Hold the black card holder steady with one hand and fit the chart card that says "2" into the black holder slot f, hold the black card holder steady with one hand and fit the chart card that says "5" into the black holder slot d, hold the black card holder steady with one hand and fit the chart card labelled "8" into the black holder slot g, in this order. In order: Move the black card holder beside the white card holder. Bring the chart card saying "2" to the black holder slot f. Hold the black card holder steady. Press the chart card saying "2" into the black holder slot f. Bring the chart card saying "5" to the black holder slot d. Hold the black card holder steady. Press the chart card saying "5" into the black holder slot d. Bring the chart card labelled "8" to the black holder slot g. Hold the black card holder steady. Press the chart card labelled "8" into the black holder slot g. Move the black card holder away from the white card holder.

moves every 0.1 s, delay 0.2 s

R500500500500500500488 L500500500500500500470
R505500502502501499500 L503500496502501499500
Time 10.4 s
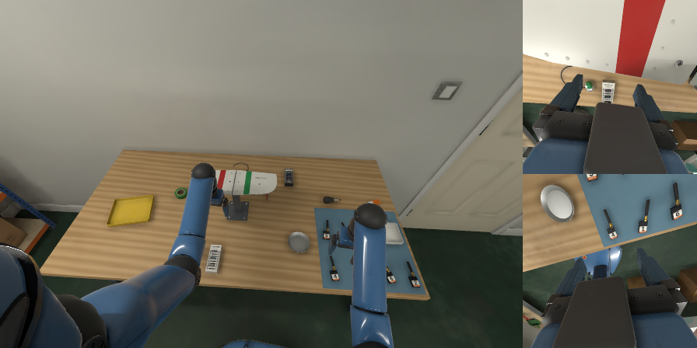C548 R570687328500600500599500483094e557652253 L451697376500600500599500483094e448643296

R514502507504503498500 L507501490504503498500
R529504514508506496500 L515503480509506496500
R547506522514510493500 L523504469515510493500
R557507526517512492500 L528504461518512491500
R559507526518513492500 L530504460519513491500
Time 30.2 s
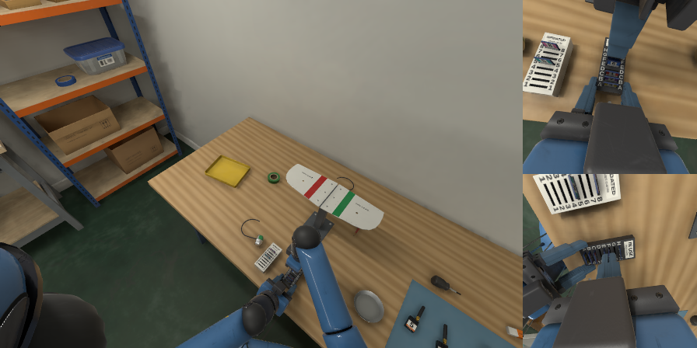C548 R530704322500600500566500575001e551654245 L522713313550564558576500434045e427651240

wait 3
R501501500
R501503501
R500505500
hold
hold
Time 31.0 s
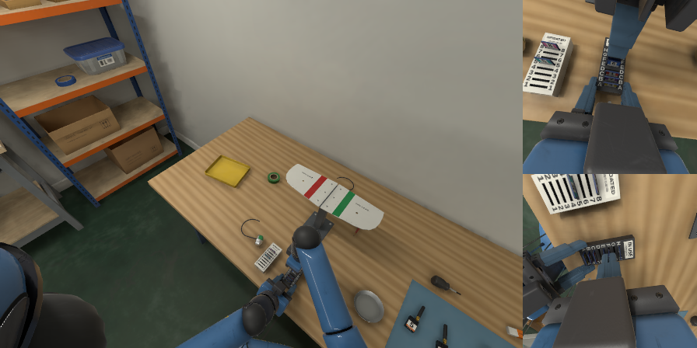C548 R530705322500600500566500575001e551654245 L522713313550564558576500434045e427651240

hold
R500502500
R500505500500501500512
hold
hold
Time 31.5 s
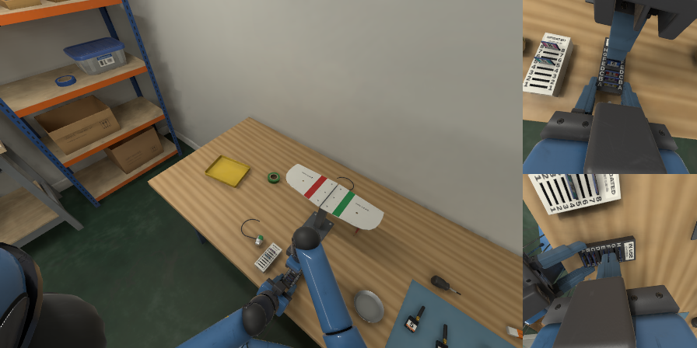C548 R530707322500600500566500575001e551654245 L522713313550564558576500434045e427651240

hold
hold
hold
R500496501
R500492501
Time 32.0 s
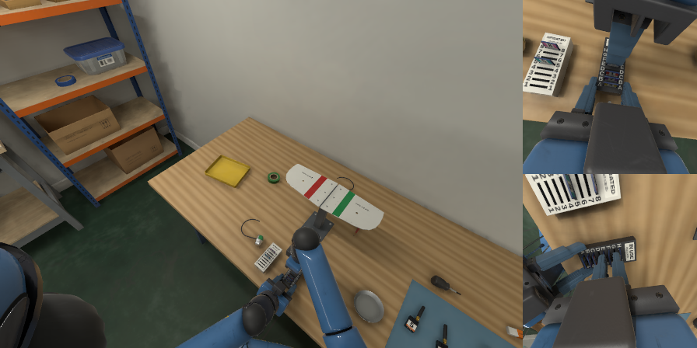C548 R530707322500600500566500575013e551654245 L522713313550564558576500434045e427651240

R501491502
R503494503
R504497504
R504501505
R503505503
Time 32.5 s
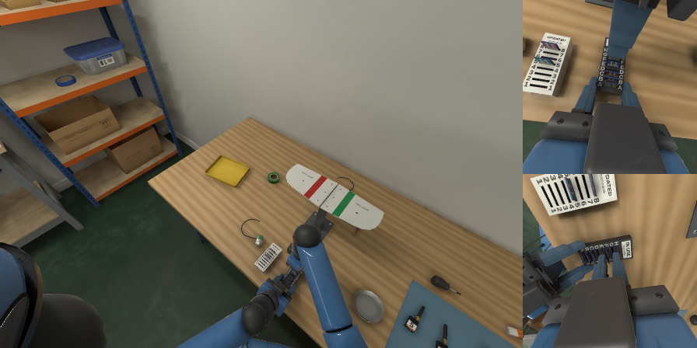C548 R531704323500600500566500575013e550654246 L522713313550564558576500434045e427651240

R501507501
R500508500
R500508500
R500507500
R500505500
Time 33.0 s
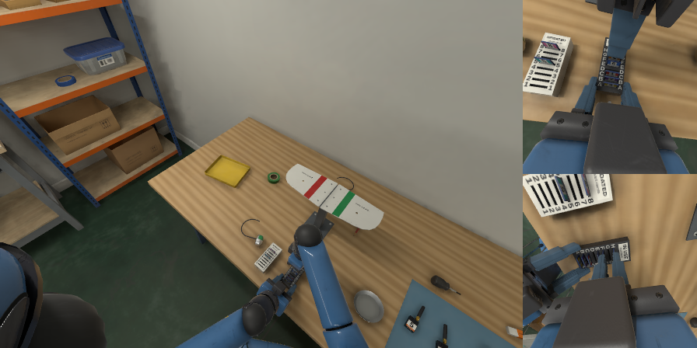C548 R532707324500600500566500575013e550654247 L522713313550564558576500434045e427651240

hold
hold
R500498500 L500500500500500500518
R500493500
R499489501
R496489502
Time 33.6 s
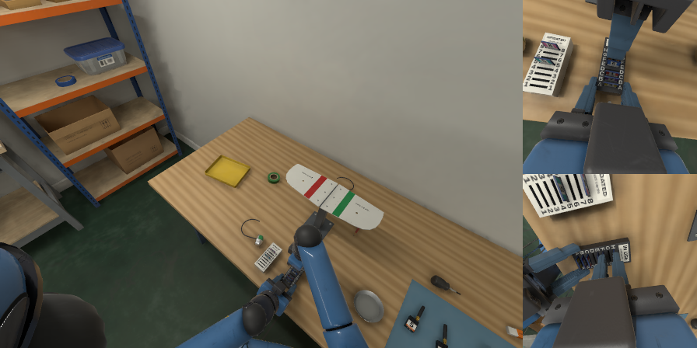C548 R532707324500600500566500575013e550654246 L522713313550564558576500435046e427651240

R488490504
R481492507 L500499499
R478495508 L498497497
R478496509 L494493494
R478498508 L487486492
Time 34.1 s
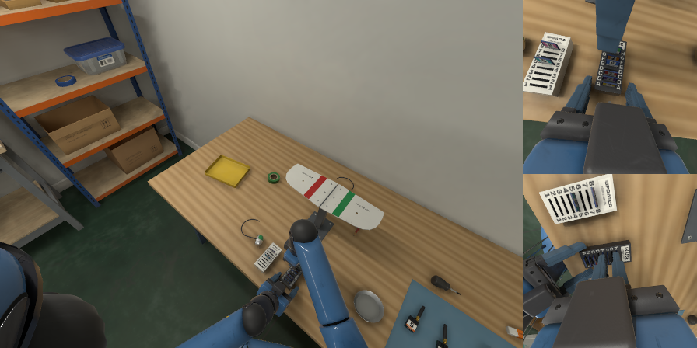C548 R526702326500600500566500575013e548653251 L522713313550564558576500435063e426651239

R478499508500499501500 L479481493
R478502508 L468481503
R478503508 L460485514
R479505508 L459495520500500500500
R481506508 L463503522
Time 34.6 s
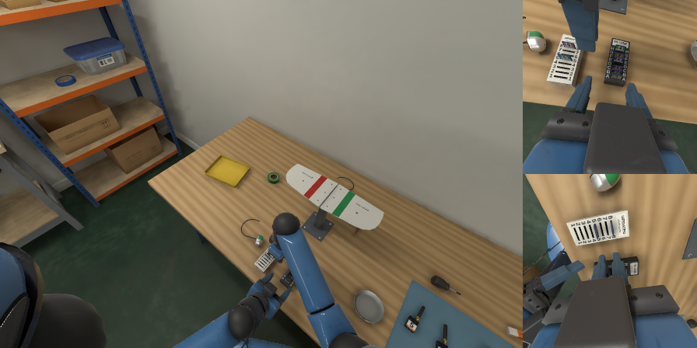C548 R513702331500600500566500575013e543651258 L510705311550565558575500434063e420647228

R485505507 L471507520
R488504504 L480508516
R493502503 L489506510
hold
hold
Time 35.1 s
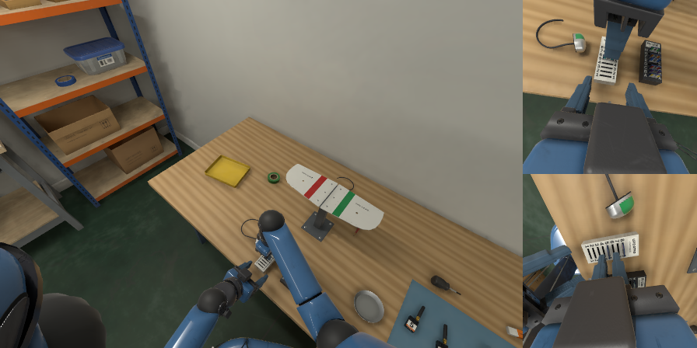C548 R505704334500600500566500575013e539649262 L494707321550564558575500434063e432647218

hold
R499502500 L503504505
R498505501 L506509510
R499509501 L508512512
R500510501 L509512511500500500460
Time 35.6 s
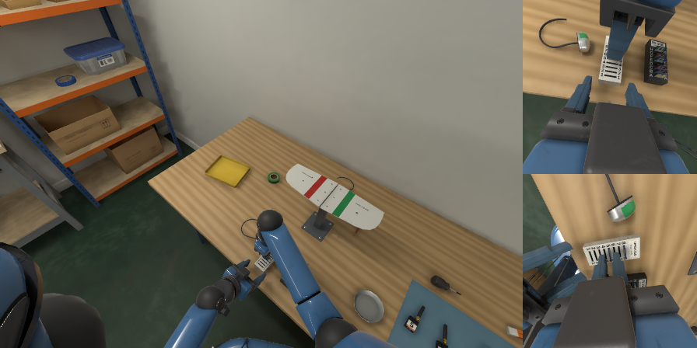C548 R504705335500600500566500575013e539649263 L494708324550564558575500434063e433648221

R500508500 L507508508500500500460
R500505499 L503504504500500500460
L501502501500500500460
L500501500500500500490
L500501500500500500490
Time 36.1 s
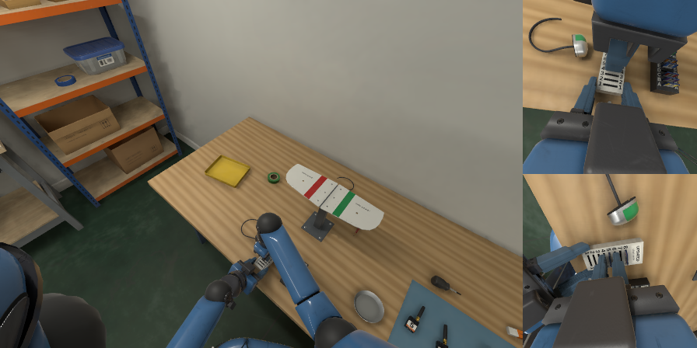C548 R504709334500600500566500575013e539649263 L498713328550564558575500434046e434650226

R500500501500500499487 L500501500500500500490
hold
hold
hold
hold
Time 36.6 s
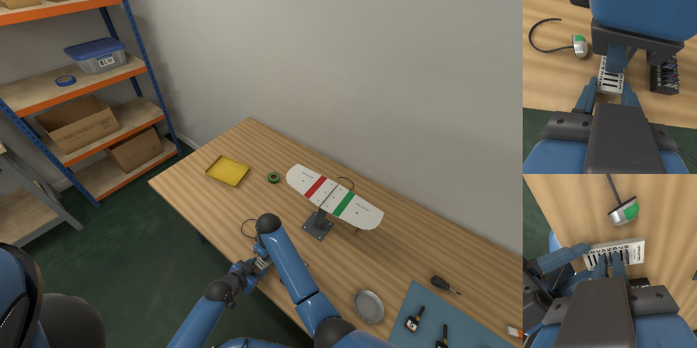C548 R504709335501600500566500575013e539649263 L498713328550564558575500434045e434650226

R499500499500500501500
hold
hold
R499494499
R499487499
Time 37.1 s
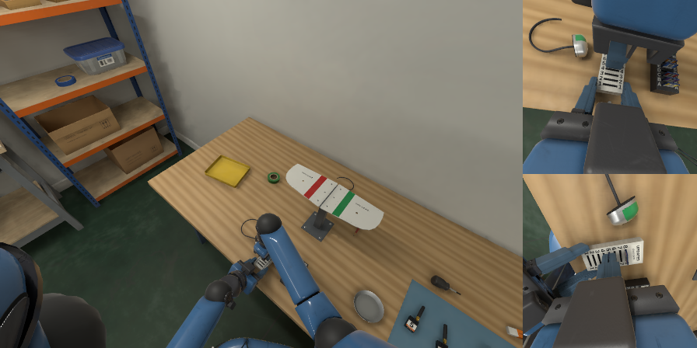C548 R504709335500600501566499575001e539649263 L497713328550564558575500434045e434650226

R499481499
R500478499 L500501500500500500518
R500483500
R500490501
R500495501
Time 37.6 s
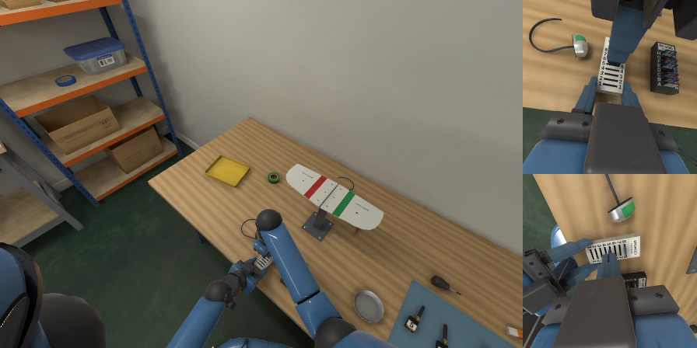C548 R504701335500600501566500575001e539649263 L498713328551564558575500434045e434650226

R500497500
hold
hold
hold
R500499500 L498496497
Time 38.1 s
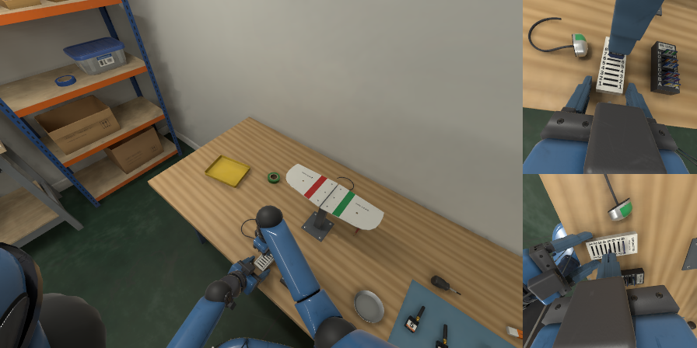C548 R504699335500600500566500575001e539649263 L498713328551564558575500434063e434650226

R501498500 L495492493
R505498497 L494486486
R511498491 L497481480
R521496483 L512481474500501501500
R531495476 L528485472
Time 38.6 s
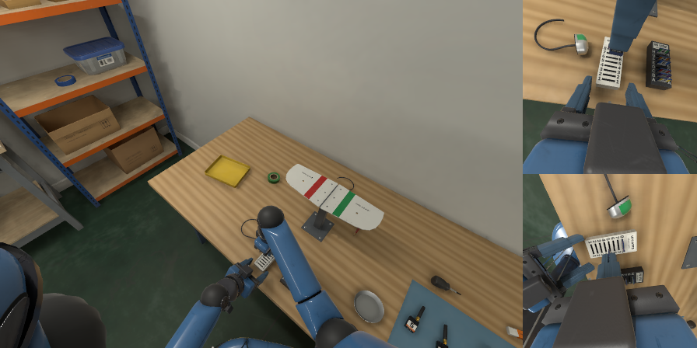C548 R506698333500600500566500575001e541649261 L496707322550564558576500434063e431647219

R536499473 L538494475
R537504474 L542503479
R530506479 L535507483
R520505485 L524507487
R510503492 L512505492499500499500
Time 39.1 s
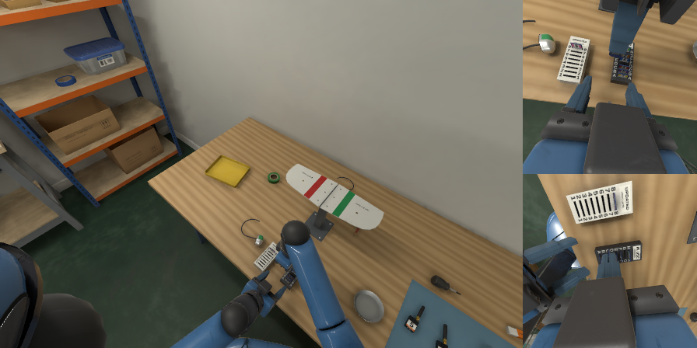C548 R524698320500600500566500575001e550654245 L514705309550564558575501434063e419648234

hold
R500500500500501499500
R500500500
hold
L501501501
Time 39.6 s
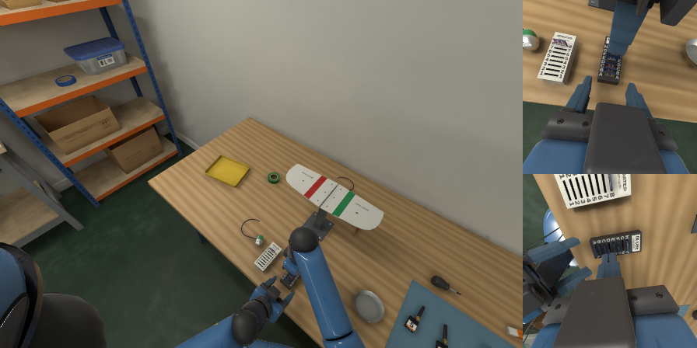C548 R527699318500600500566499575001e551654243 L517706307551564557575500434063e419649236

R499503500499501500500 L503505505500501500500
R498506501499502501500 L506510510500503500500
R499508502 L508513512
R500509501 L509513511500501500460
R500508500 L508508508500500500460
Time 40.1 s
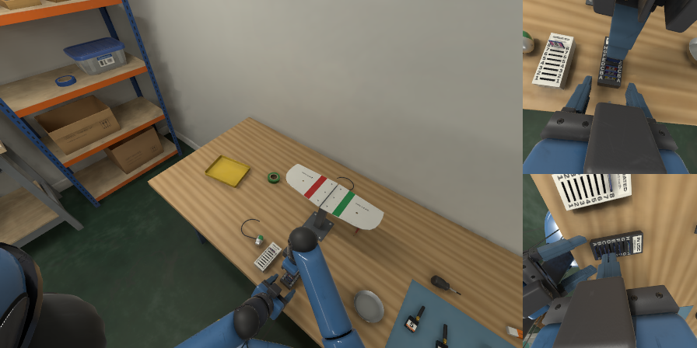C548 R526702318500600499568501574001e551654243 L519710311552564556573500432063e424650237

R500506499 L504504504500500500460
L501502501
hold
L500500500500500500460
L500499500500500500490
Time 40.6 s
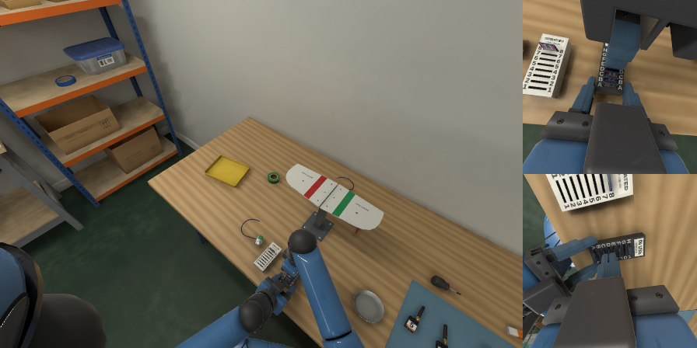C548 R526704318500600499568501574001e551654243 L521713313552564556573500432046e427651238

L500499500500500500490
L500500500500500500490
hold
hold
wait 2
R500501501
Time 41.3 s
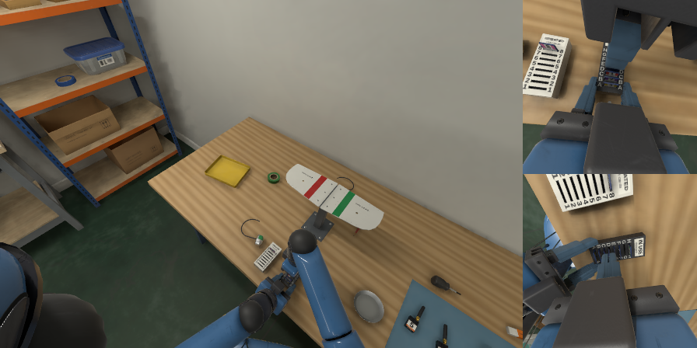C548 R526704318500600500568501574001e551654243 L521713313552564556573500432045e427651238

R500501501501500499500
R500503501
R500504500
R500503499
hold
hold
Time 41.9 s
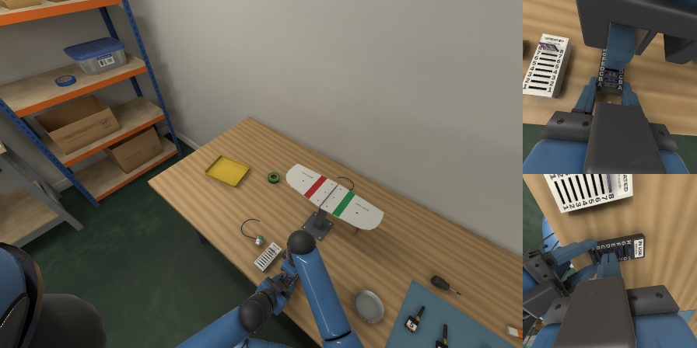C548 R526705318500600500568500574001e551654243 L522713313552564556573500432045e427651238

hold
R500502500
R500505500500500500512
hold
hold
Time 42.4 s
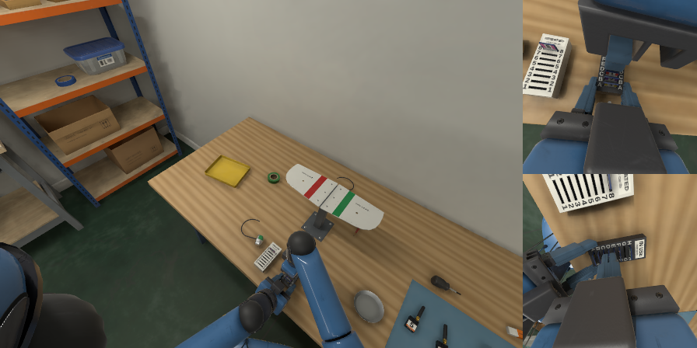C548 R526706318500600500568499574001e551654243 L521713313552564556573500432045e427651239

hold
hold
hold
hold
hold
